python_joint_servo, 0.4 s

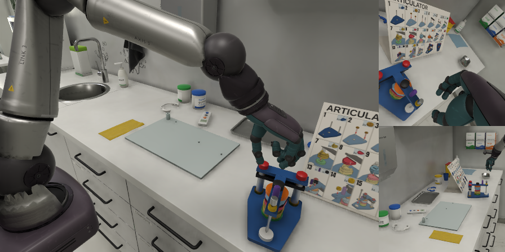R joints -11 26 -75 102 40 36 -21, 395 -374 265, 0 0 -100, 53 -85 0, 28, tips 15 25 124, 24 68 125, 6 68 126, -10 41 66, -21 39 59. Torso joints 681. Base. Camera -4 -484 549, 68 56 -48, 63 -77 -1
arm.servo_j([-0.190, 0.462, -1.306, 1.789, 0.702, 0.634, -0.368])
arm.gripper.move(0.028)
arm.move_thumb(0.015, 0.025, 0.124)
arm.move_index(0.024, 0.068, 0.125)
arm.move_middle(0.006, 0.068, 0.126)
arm.move_ring(-0.010, 0.041, 0.066)
arm.move_little(-0.021, 0.039, 0.059)
torso.move(0.681)
base.move(0.000, 0.000, 0.000)

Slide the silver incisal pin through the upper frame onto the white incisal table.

arm.servo_j([-0.219, 0.449, -1.341, 1.780, 0.672, 0.662, -0.347])
arm.move_index(0.024, 0.069, 0.125)
arm.move_middle(0.006, 0.069, 0.125)
arm.move_little(-0.022, 0.039, 0.059)
